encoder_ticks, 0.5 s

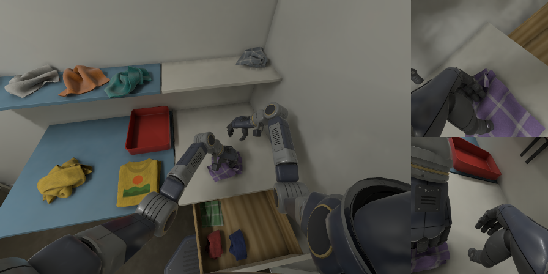R joints 33 34 -22 71 47 -84 -58, 556 -250 877, 0 5 -100, 65 76 3, 40, tips 15 19 124, 21 74 125, 4 74 125, -12 75 121, -28 76 109. L joints -36 41 0 41 35 -63 -67, 455 -193 785, 0 -1 -100, 4 100 -1, 42, tips 13 -3 124, 21 -60 125, 4 -60 125, -12 -60 122, -28 -83 109. Torso joints 637. Base. Head -10 52. Camera 113 -19 1491, 60 -10 -79, -17 -98 0
2419,2436,1797,2854,2579,1097,1385,40,15,19,124,21,74,125,4,74,125,-12,75,121,-28,76,109,1637,2515,2049,2509,2442,1334,1281,42,13,-3,124,21,-60,125,4,-60,125,-12,-60,122,-28,-83,109,637,0,0,2048,1935,2639

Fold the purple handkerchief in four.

2419,2436,1797,2854,2579,1097,1384,40,15,19,124,21,74,125,4,74,125,-12,75,121,-28,77,109,1635,2517,2051,2487,2447,1353,1267,42,12,-3,124,21,-60,125,4,-59,125,-12,-60,122,-27,-83,109,637,0,0,2048,1935,2639
